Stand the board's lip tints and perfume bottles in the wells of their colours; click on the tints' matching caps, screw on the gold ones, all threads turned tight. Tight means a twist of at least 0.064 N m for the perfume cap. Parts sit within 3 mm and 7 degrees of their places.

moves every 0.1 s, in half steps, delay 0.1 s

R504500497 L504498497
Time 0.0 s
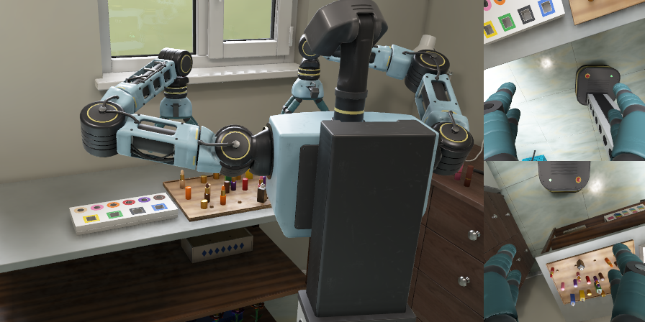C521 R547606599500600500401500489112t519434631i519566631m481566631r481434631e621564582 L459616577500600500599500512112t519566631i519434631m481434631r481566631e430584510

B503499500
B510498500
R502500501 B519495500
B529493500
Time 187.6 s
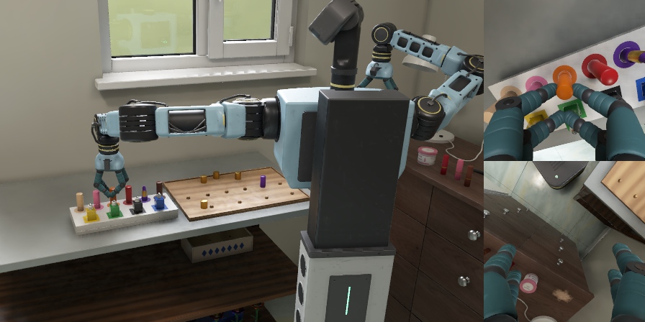C521 R614606672500600500412500548112t519434631i519566631m481566631r481434631e672574627 L404671617499600500600501506012t519514629i519486630m481495626r481505626e440594552

hold
L501500497
Lt500481492i500533479m500522486r500478486
Lt500492497i500515493m500510495r500490495
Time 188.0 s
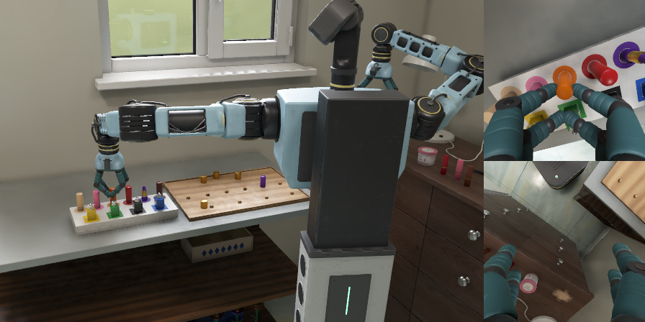C521 R614606672500600500412500548112t519434631i519566631m481566631r481434631e672574627 L404670617499600501600501506012t519514629i519486630m481495626r481505627e440594552

L500502496t500501500i500499500m500499500r500501500
Lt500502500i500497500m500496500r500504500
Lt500504500i500495500m500494500r500506500
hold
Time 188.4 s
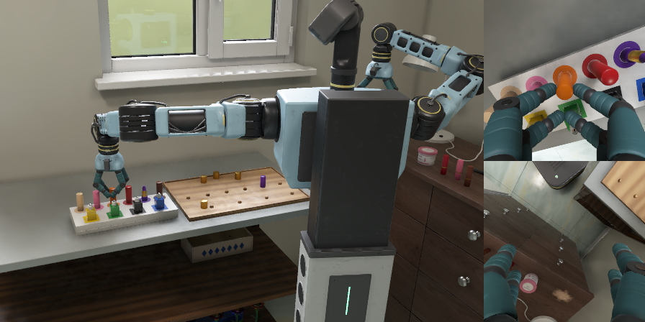C521 R614606672500600500412500548112t519434631i519566631m481566631r481434631e672574627 L404671617499600501600501506018t519517630i519483630m481492627r481508627e440594552

Lm500497500r500503500
Li500498500m500492502r500507502
Lt500502501i500498501m500491503r500509503
Li500498501m500491503r500508503
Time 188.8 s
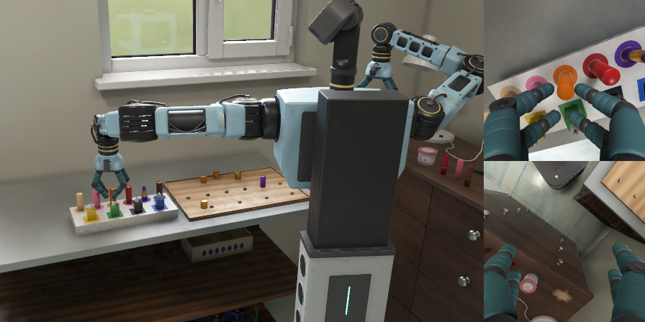C521 R614606672500600500412500548112t519434631i519566631m481566631r481434631e672574627 L403671616499600500600501506024t519520630i519480630m481484628r481516629e440594552

L502496499t500502501r500506502
L502494499i500499500m500496501
L502490499m500498501r500502501
L502476499
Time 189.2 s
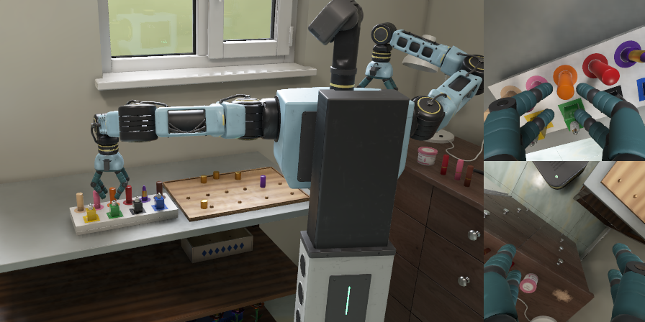C521 R614606672500600500412500548112t519434631i519566631m481566631r481434631e672574627 L403671617499600500600500506027t519522631i519478631m481479630r481521630e440594552

L504460498t500497500i500503500m500501501r500498501
L504458498t500489500i500511500m500511500r500489500
L504470498t500491500i500509500m500509500r500491500
Lt500496499i500506498m500506498r500494498
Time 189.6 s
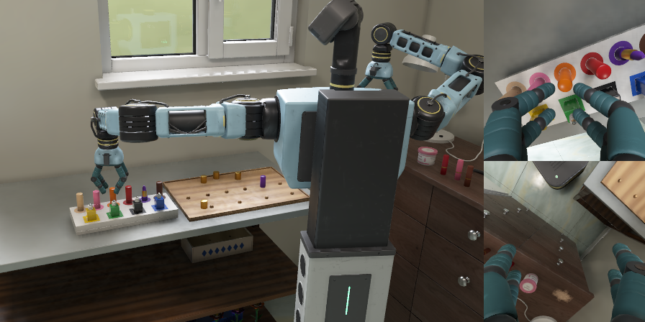C521 R614606672500600500412500548112t519434631i519566631m481566631r481434631e672574627 L404665616499600500600501506016t519515631i519484631m481483631r481517631e440593551

L502496499t500498500i500502500m500502500r500498500
L502502499t500496500i500504500m500504500r500496500
L502506499i500503501m500502501r500497501
L502510499t500496500i500504500m500503500r500496500
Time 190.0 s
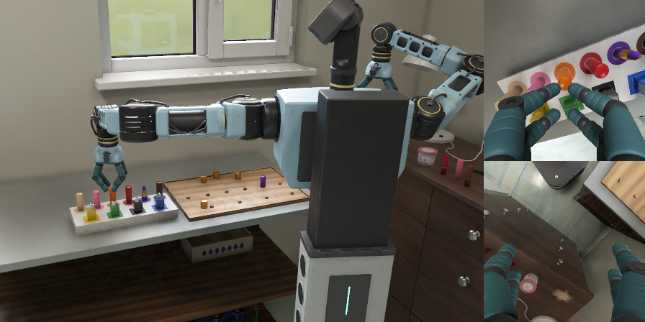C521 R614606672500600500412500548112t519434631i519566631m481566631r481434631e672574627 L404665617499600500600501506006t519511631i519488631m481488630r481512631e440593551

L502516499t500496500i500504500m500504500r500495500
L501520497t500496500i500504500r500495500
L501522497t500500501i500502500m500504500r500495500
L501526497t500501500i500499500m500504500
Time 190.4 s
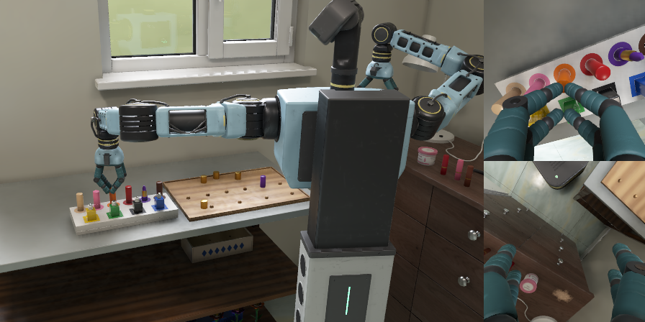C521 R614606672500600500412500548112t519434631i519566631m481566631r481434631e672573627 L404666617499600501600501506001t519507631i519491631m481492631r481507631e440593551

L499528498t500498499i500502499m500501499r500498499
Lt500494498i500508497m500507497r500492496
L496526497t500494498i500509497m500507496
hold
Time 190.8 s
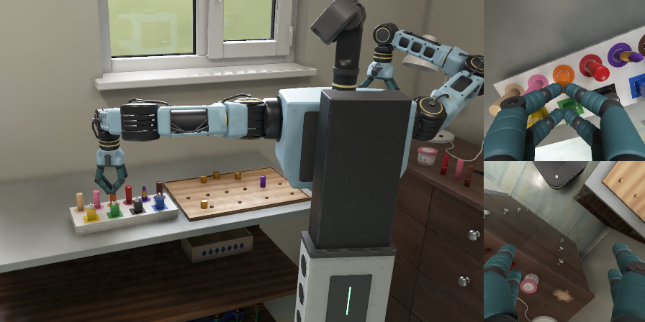C521 R615607672500600500412500548112t519434631i519566631m481566631r481434631e672574627 L404667617499600502600501506001t519507630i519490630m481493631r481505631e440593551

L496524497495500498500
hold
hold
L496506497
L496488497
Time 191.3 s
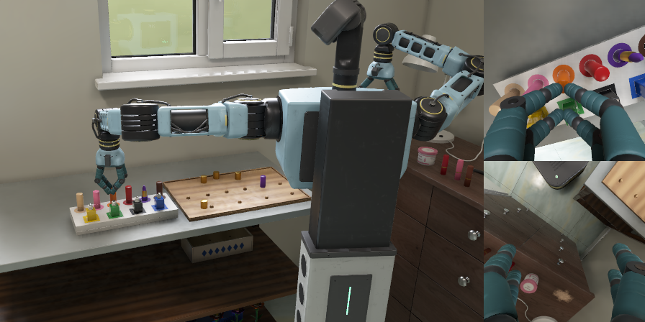C521 R615607672500600500412500548112t519434631i519566631m481566631r481434631e672574628 L404667617499600502600501506001t518507630i519490630m481493630r481505631e440593551

L496478497t500498499i500506498m500503498r500497498
L504470498t500503500i500500499m500498500r500504500
L534464511t500508501i500494501m500494501r500508500
L567464526t500508501i500493501m500493501r500509500
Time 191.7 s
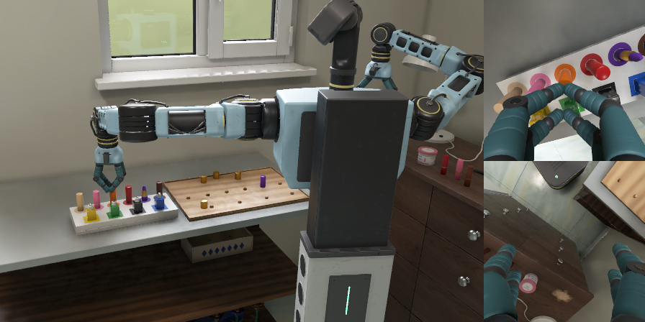C521 R614606672500600499412500548112t519434631i519566631m481566631r481434631e672574627 L404664617500600500600500506000t519508630i519492630m481492630r481507631e440593550

L596474541t500515501i500485502m500485501r500516501
L612484551500502500500
L620492554i500490500
L625496554e490510527
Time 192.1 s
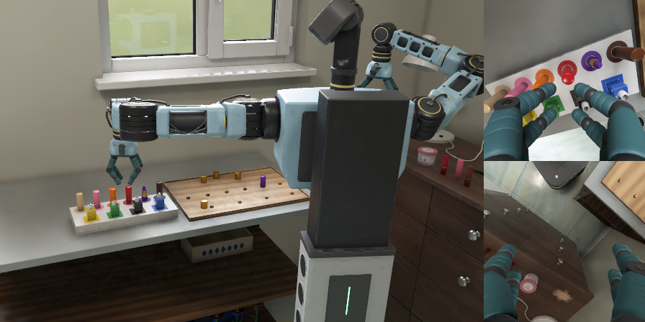C521 R614606672500600500412500548112t519434631i519566631m481566631r481434631e672573627 L416660623499600500600501506025t519521631i519480631m481480631r481520631e440592551

L627498555501502497500
L627498555501504497500
L628498557
L628498557499504498500
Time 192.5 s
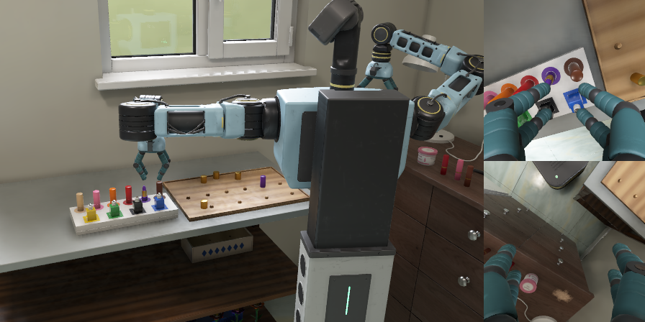C521 R614606672500600500412500548112t519434631i519566631m481566631r481434631e672574627 L436660632499600500600501505033t519524631i519476631m481476631r481524632e439594556

L627498555
L626500556502504499500
L626500556502504499500
L627500555
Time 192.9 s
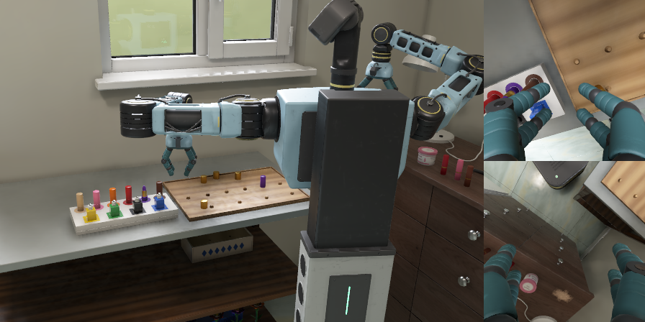C521 R614606672500600500412500548112t519434631i519566631m481566631r481434631e672574627 L456660641499600500600501503033t519524631i519475631m481476631r481524632e437596568

L627498555
L626498556501504497500e519512612
L626498556e527506613
L625498554e540508618
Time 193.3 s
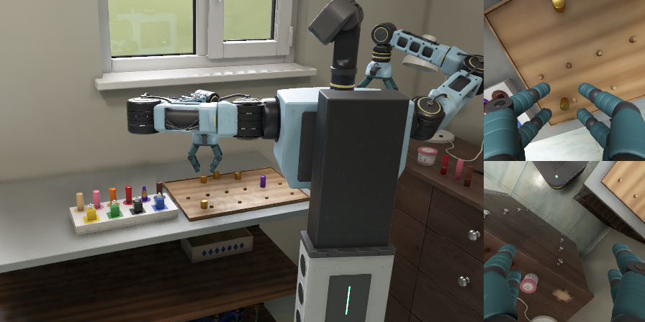C521 R614606672500600500412500548112t519434631i519566631m481566631r481434631e672574627 L476660651499600500600501501033t519524631i519475631m481476631r481524632e438598585

L625498554500504500500e549510618
L626500556
L627506555
L625512554502502499500
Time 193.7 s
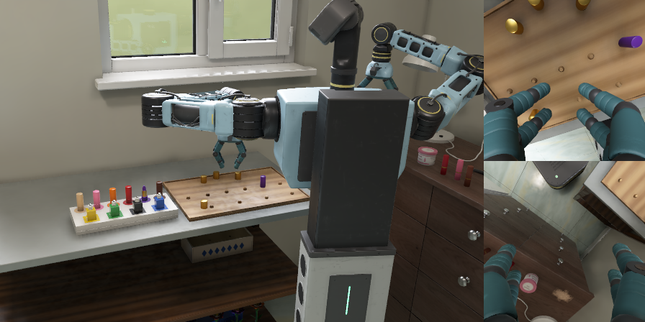C521 R614606672500600500412500548112t519434631i519566631m481566631r481434631e672573627 L499660661499600499600501499033t519524631i519475631m481476631r481524632e448600608

L619528551
L608544547502502499500
L585556535e568526561
L560560525e553524542
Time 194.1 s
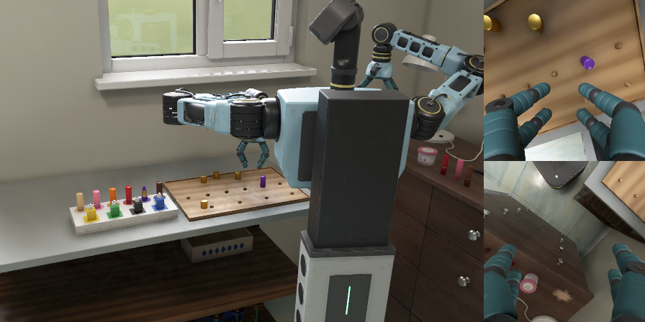C521 R614606672500600500412500548112t519434631i519566631m481566631r481434631e672573627 L516664669499600499600501498033t519524631i519475631m481476631r481524632e458603620

L534550515
L514538507
L504522500
L499512498
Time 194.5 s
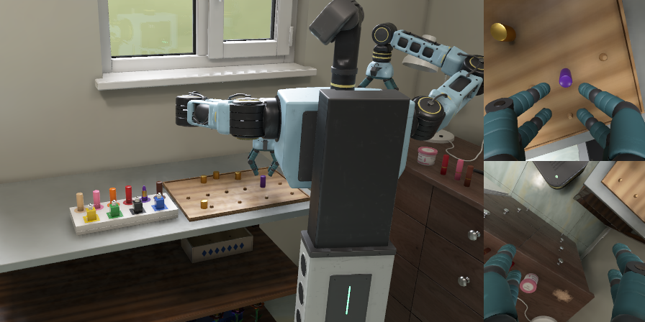C521 R614606672500600500412500548112t519434631i519566631m481566631r481434631e672574627 L524672672499600499600501498033t519524631i519475631m481476631r481524632e465607625

L499504498
hold
hold
hold
hold
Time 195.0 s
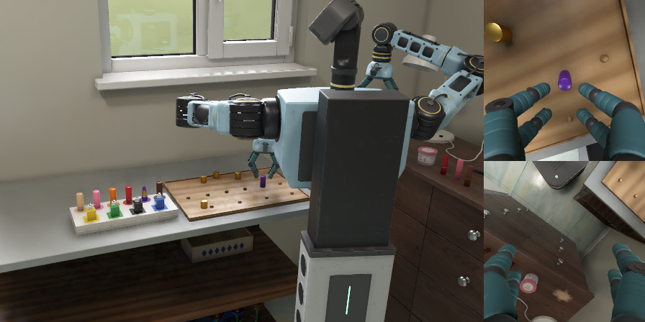C521 R614606672500600500412500548112t519434631i519566631m481566631r481434631e672574627 L524674673500600500600500498033t519524631i519475631m481476631r481524632e465607625

L496500497
hold
hold
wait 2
L501516497t500497499i500503500m500504499r500495499
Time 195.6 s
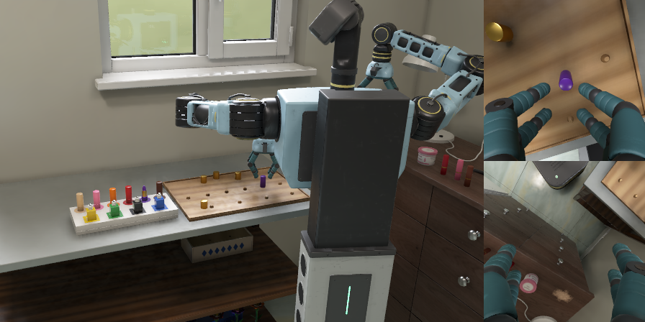C521 R614606672500600500412500548112t519434631i519566631m481566631r481434631e672574627 L523674672500600500600500498033t519524631i519475631m481476631r481524632e465607625

L501534497t500491497i500512497m500513496r500486496
L501538497t500489500i500510500m500511500r500489500
L501532497t500490501i500511501m500510501r500491501
L501518497t500498501i500501501m500501501r500498501
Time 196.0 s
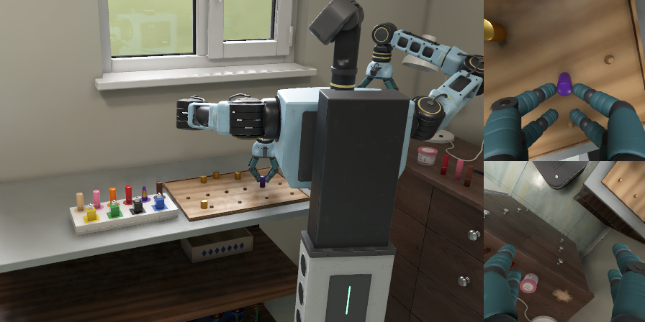C521 R614606672500600500412500548112t519434631i519566631m481566631r481434631e672574627 L523678672500600500600500498016t519516631i519484630m481486630r481514630e465609625

Lt500504500i500497500m500503501r500497500
Lt500489496i500517493m500513494r500486494
Lt500479490i500531484m500527484r500473484
Lt500472485i500538476m500533476r500467476
